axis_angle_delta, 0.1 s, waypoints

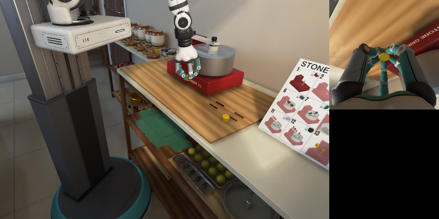R 409 305 966, 10 14 -98, 53 83 17, 23, tips 0 -19 146, 19 -6 146, 12 16 146, -12 16 146, -18 -6 145. Base. Camera 755 -560 1347, -41 75 -53, 88 48 0

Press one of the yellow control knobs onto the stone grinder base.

position: -7.7 6.7 3.5; rotation: 0.32 0.62 -0.72 0.7; gripper: 0.9; thumb: 0.0 2.1 -1.3; index: -2.7 0.8 -1.9; middle: -1.8 -2.3 -1.9; ring: 1.8 -2.2 -1.9; little: 2.5 0.8 -1.7
base: 0.0 0.0 0.0
